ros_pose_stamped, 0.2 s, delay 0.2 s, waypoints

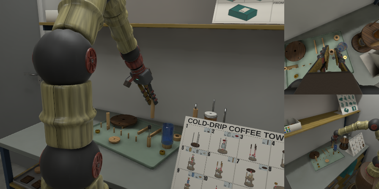R 670 -89 1064, 39 -32 -86, -63 -78 0, 19. Base. Camera -361 -225 1397, 94 17 -28, 19 -98 2
pose: {position: {x: 0.6696, y: -0.0894, z: 1.0640}, orientation: {x: 0.909, y: -0.322, z: 0.247, w: 0.090}}
gripper: {position: 0.0185}
base: {forward: 0.0000, left: 0.0000, turn_left: 0.000}

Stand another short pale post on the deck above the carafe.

pose: {position: {x: 0.6511, y: -0.1814, z: 1.1132}, orientation: {x: 0.909, y: -0.327, z: 0.245, w: 0.085}}
gripper: {position: 0.0099}
base: {forward: -0.0002, left: 0.0001, turn_left: 0.000}
